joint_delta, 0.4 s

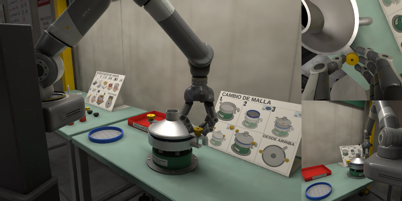R joints 59 36 0 102 -13 49 -5, 345 -473 198, 0 0 -100, 41 -91 0, 33, tips 0 -27 175, 30 21 176, 0 29 178, -30 20 176. Torso joints 865. Base. Camera -535 -652 542, 89 38 -25, 39 -92 -2

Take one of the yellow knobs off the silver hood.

R607508634497382509054485t500510497i500499500m500491498r500499500 B500500500
